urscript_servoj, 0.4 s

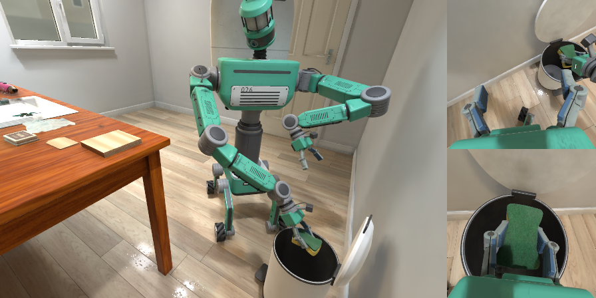R joints 60 1 72 59 13 31 79, 608 72 397, 63 39 -67, 52 -85 0, 44. L joints 88 22 61 134 42 109 147, 388 185 604, 61 36 -70, 50 -86 0, 116. Torso joints 59. Base. Camera 1071 -380 1059, -87 19 -45, 19 98 4
servoj([1.0481, 0.0219, 1.2575, 1.0253, 0.2319, 0.5446, 1.3839]) # right
rq_move(158) # right
servoj([1.5368, 0.3797, 1.0569, 2.3392, 0.7412, 1.9027, 2.5718]) # left
rq_move(0) # left
set_torso([0.059])
set_base([0.000, 0.000, 0.0000])

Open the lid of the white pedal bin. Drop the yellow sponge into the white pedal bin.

servoj([1.0478, 0.0217, 1.2564, 1.0222, 0.2358, 0.5432, 1.3810]) # right
rq_move(0) # right
set_base([0.000, 0.000, 0.0001])
